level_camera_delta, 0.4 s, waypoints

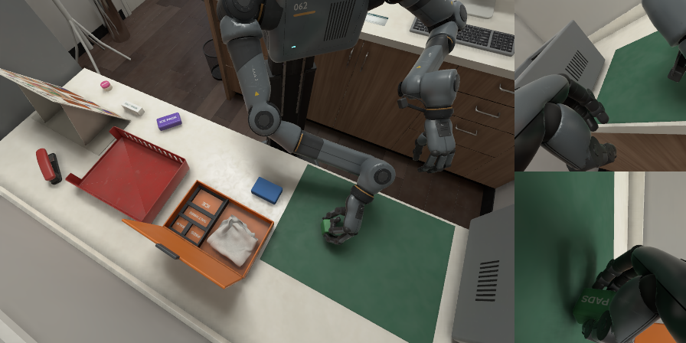R 182 770 187, -68 73 -3, 5 0 -100, 36, tips 17 20 123, 26 72 125, 6 72 125, -13 40 62. L 459 672 357, 2 98 -18, -12 18 98, 27, tips 17 -25 123, 25 -68 124, 6 -69 125, -15 -69 121. Base. Camera 800, -5 89 45, 100 5 0

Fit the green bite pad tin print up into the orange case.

R499489500501500480485t501516497i499491499m500492498r500501495 L500500500500500500501t500500500i500500500m500501500r500501500 B500500500
